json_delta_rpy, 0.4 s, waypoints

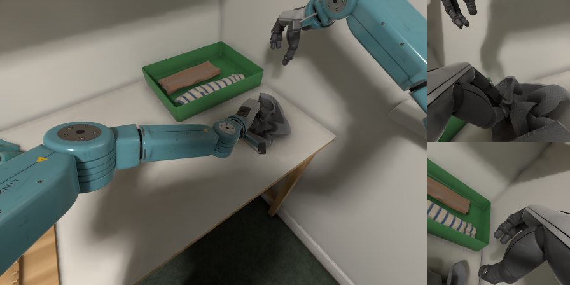R 708 -182 233, 16 4 -99, 95 25 17, 52, tips 15 14 124, 21 80 125, 4 80 126. L 634 -142 48, 42 -44 -80, -81 22 -54, 0, tips 15 -41 123, 19 -56 125, 4 -54 123. Base. Head 0 52. Camera 166 0 520, 62 0 -78, 0 -100 0

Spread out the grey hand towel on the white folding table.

{"right": {"position": {"x": -1.0, "y": 0.0, "z": 1.0}, "rotation": {"roll": 0.2, "pitch": -0.2, "yaw": -0.2}, "thumb": {"thumb_x": 0.1, "thumb_y": -0.3, "thumb_z": 0.0}, "index": {"index_x": -0.3, "index_y": 0.2, "index_z": 0.0}, "middle": {"middle_x": 0.0, "middle_y": -0.2, "middle_z": 0.0}}, "left": {"position": {"x": -5.4, "y": 9.1, "z": 20.3}, "rotation": {"roll": 0.6, "pitch": 0.0, "yaw": 1.2}, "thumb": {"thumb_x": 3.7, "thumb_y": -20.5, "thumb_z": -9.2}, "index": {"index_x": 0.7, "index_y": 16.9, "index_z": -7.4}, "middle": {"middle_x": 0.4, "middle_y": 4.6, "middle_z": -2.2}}}
